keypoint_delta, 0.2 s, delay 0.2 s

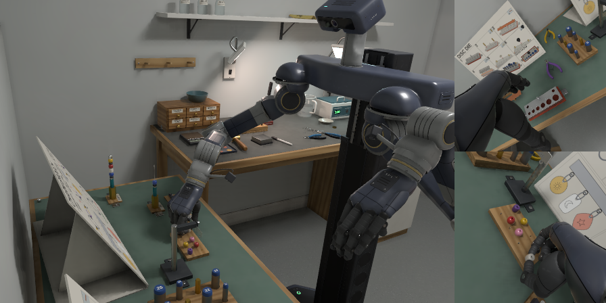R -87 609 914, 0 100 0, -53 0 -85, 2, tips 18 34 106, 19 58 108, 7 44 69, -10 40 61, -21 39 56. L 268 385 584, 0 100 0, 88 0 48, 96, tips 15 12 123, 21 -106 124, 4 -106 125, -13 -107 122, -28 -104 102. Base. Camera 617, 2 36 93, 100 -5 0

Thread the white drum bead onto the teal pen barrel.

R500485500497500497501500505t500503499i501496499m500501496r500501496l500501497 L500500500500500500500500500 B500500500
